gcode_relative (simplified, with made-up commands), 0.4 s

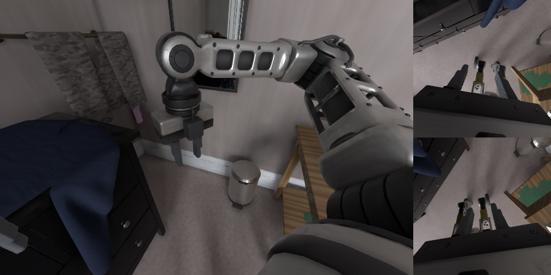R 343 -166 1082, 0 0 -100, 0 -100 0, 39. L 345 163 1066, 0 0 -100, 1 -100 0, 61. Base. Head -36 36. Camera 111 -51 1321, 65 -48 -59, -59 -81 0

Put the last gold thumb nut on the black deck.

T1 G91 G1 X-0.1 Y-0.4 Z-0.1
M100 (base) 81.2 -11.0 -15.0
